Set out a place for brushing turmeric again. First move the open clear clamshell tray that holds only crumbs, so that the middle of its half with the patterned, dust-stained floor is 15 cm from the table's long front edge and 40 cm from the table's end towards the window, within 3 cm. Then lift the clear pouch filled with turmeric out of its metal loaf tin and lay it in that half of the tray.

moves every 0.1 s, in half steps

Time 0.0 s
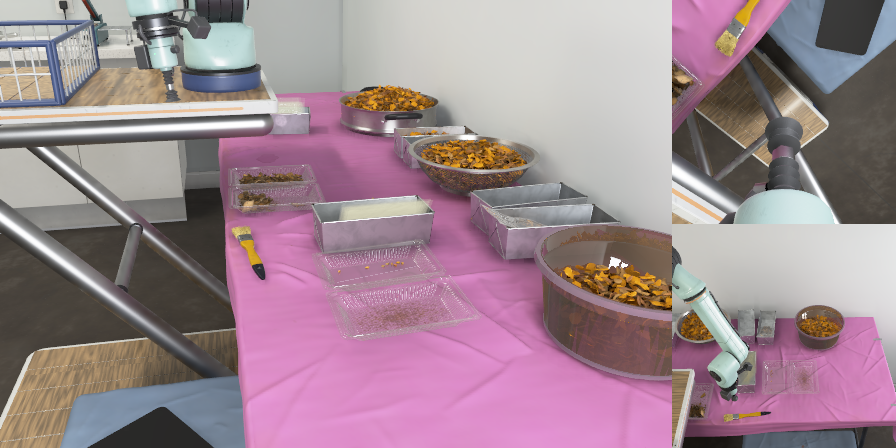C524 R437551492513599495468499405040e451423538

R498498502
R504502498498500500500
R515506496494500501500
R533514490489500505500
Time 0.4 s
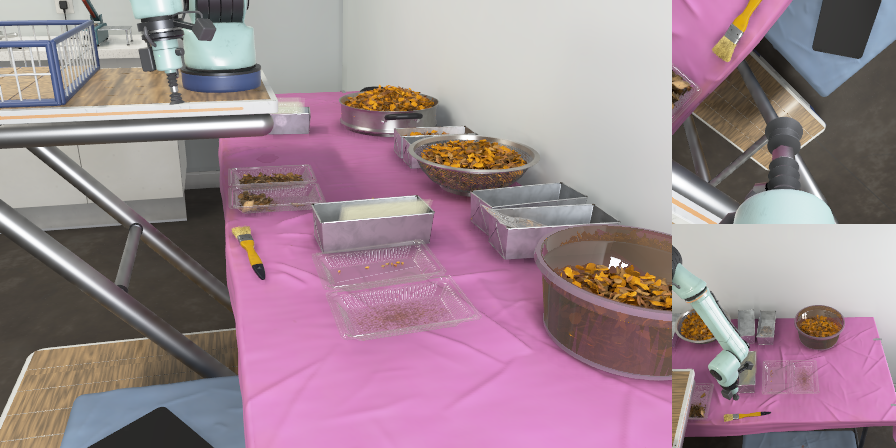C524 R440552491512599492468496405040e452423538

R553522480483502506500
R571530472477502508500
R582536469471502511500
R588538467469502511500
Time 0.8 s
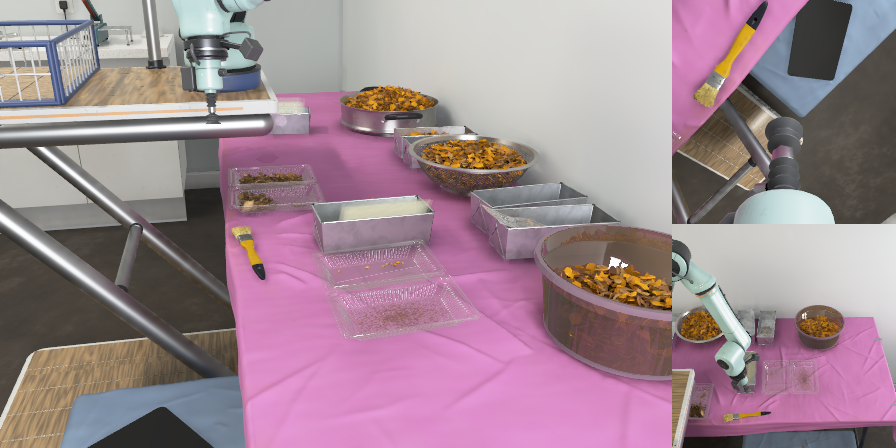C524 R456560484504596474467477408040e464427535

R588538467471502511500
R588538465471502511500
R588538465469502511500
R588538467469502511500
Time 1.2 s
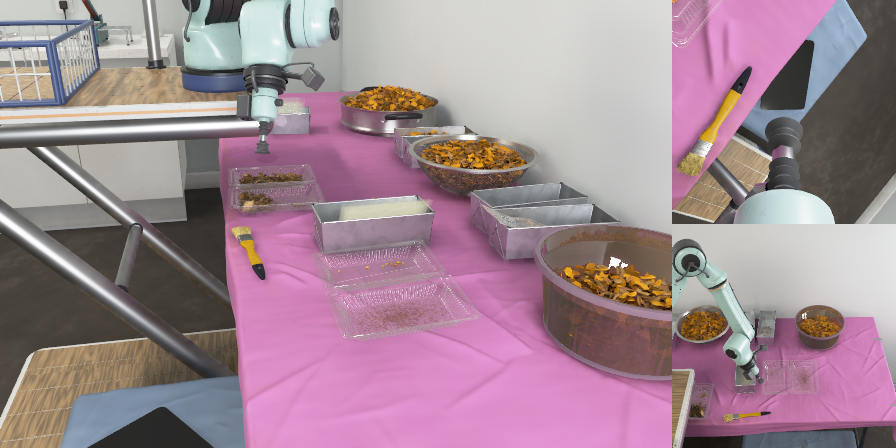C524 R476569476496588453469454417040e486438534

R588538467471502511500
R588538465473502509500e626588542
R588538465477502506500
R588538467488500501500
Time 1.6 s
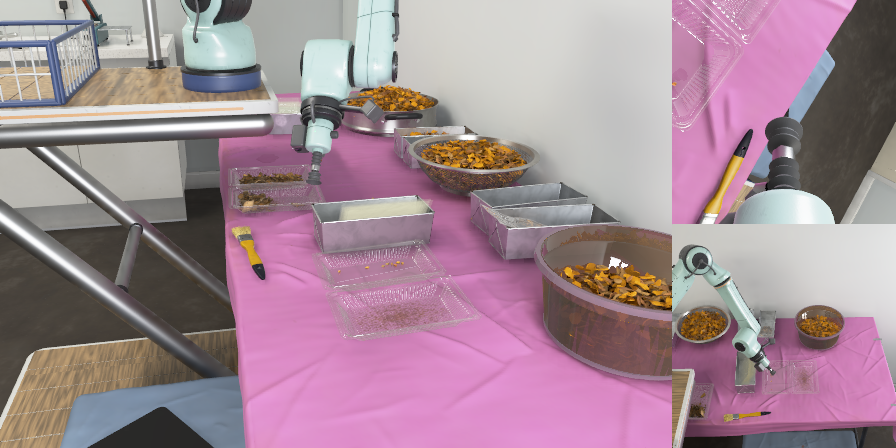C524 R496578468490578438471438427040e514457542

R586538465498498496500
R588538465505498494500
R588538467509498493500
R584534471509496491500
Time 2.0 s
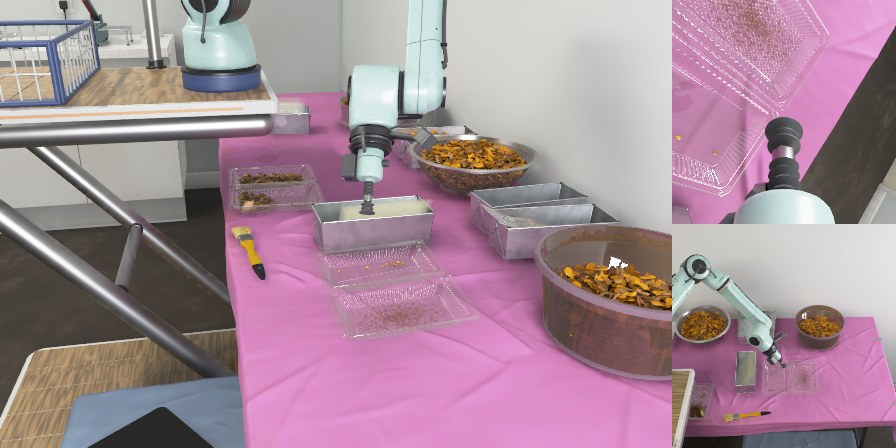C524 R516587460494581441469443424040e532481554

R571530472507498493500
R555522478505498494500
R534514488502498496500
R515506494
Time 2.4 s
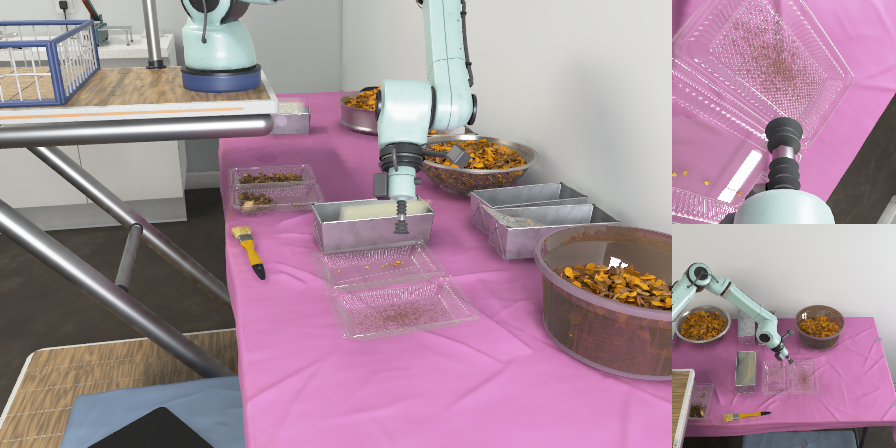C524 R527592455498583444469446422040e536494556

R504502498500500498500
hold
R498496502
R498496502
R496498500502500500500
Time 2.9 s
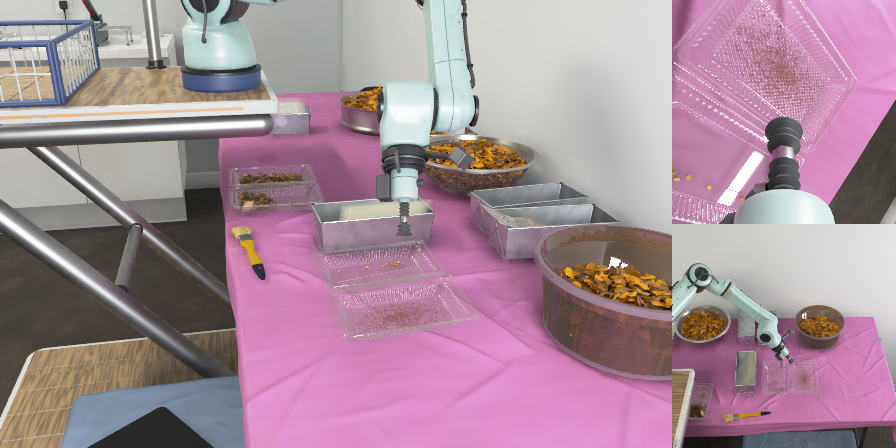C524 R528592455498583444468447422040e536495556

R496502498506500499500
R497512494512500497500
R495520487521498496500
R494526485526498497500
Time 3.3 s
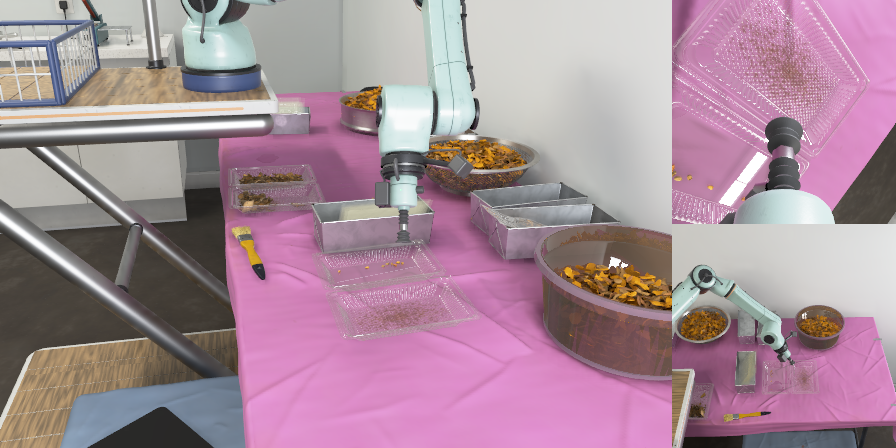C524 R527596453500588453468455417040e534495549

R494530483531500495500
R494534483533500495500
R492534481533498495500
R492534481533498495500
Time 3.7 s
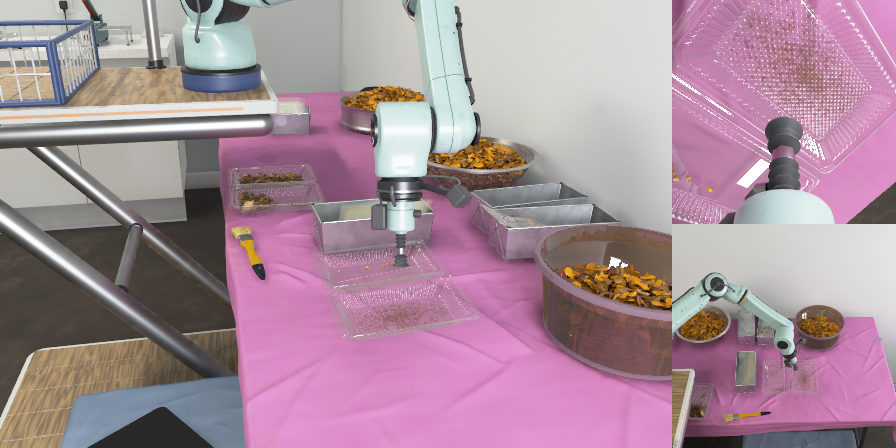C524 R526604449502597475468477408040e528499535

R492534481533500495500
R494536483529500495500
R496534485525498495500
R497534492516498498500
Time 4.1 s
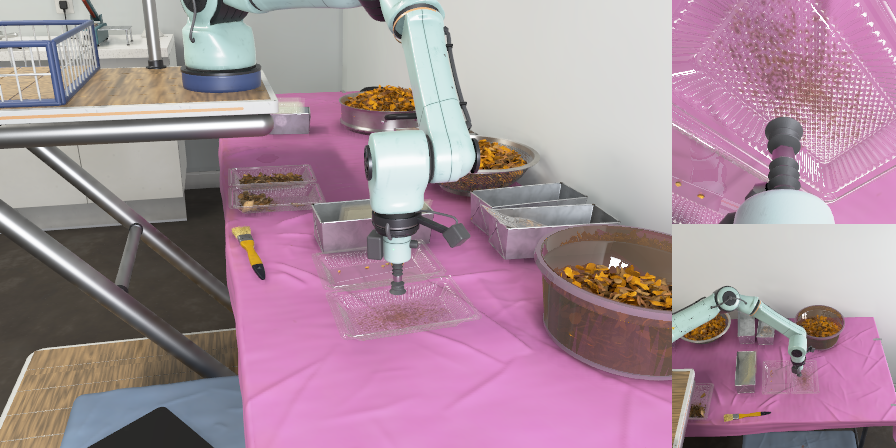C524 R526612445506600497468499405040e520508521

R498532498508500499500
R502526502
R498518502
R498510500
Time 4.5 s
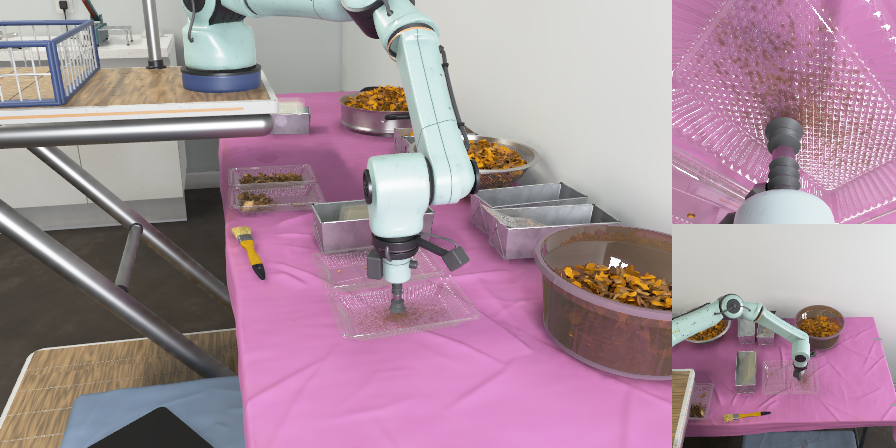C524 R526618445506600501468503405040e518514519

hold
hold
R498498502500500500460
hold
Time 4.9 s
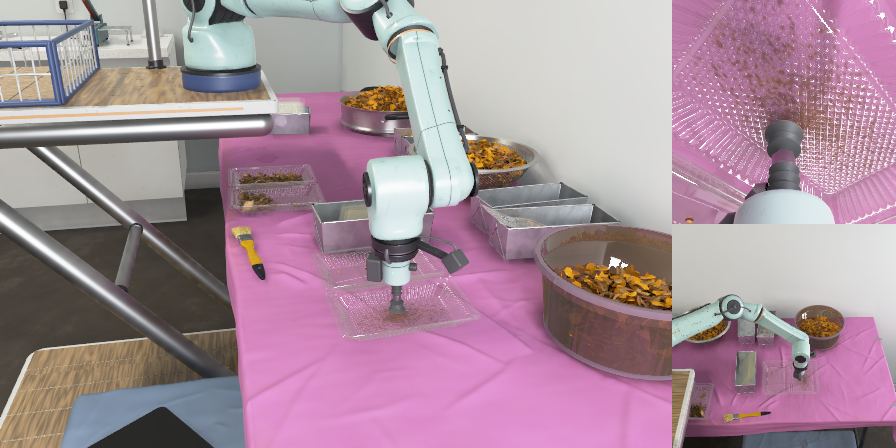C524 R526619445506600501468503405040e518514518

hold
hold
hold
hold
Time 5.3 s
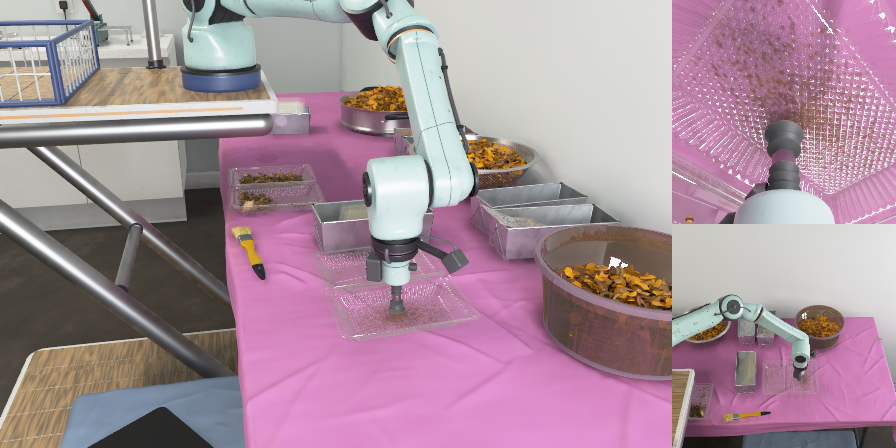C524 R526619445506600501468503405000e518514518

hold
hold
hold
hold
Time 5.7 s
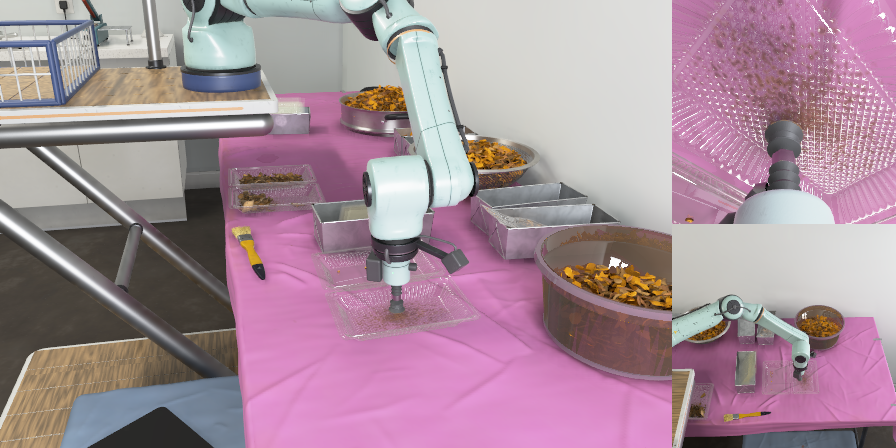C524 R526619445506600501468503405000e518514518

hold
R498496502
hold
hold
R498496500
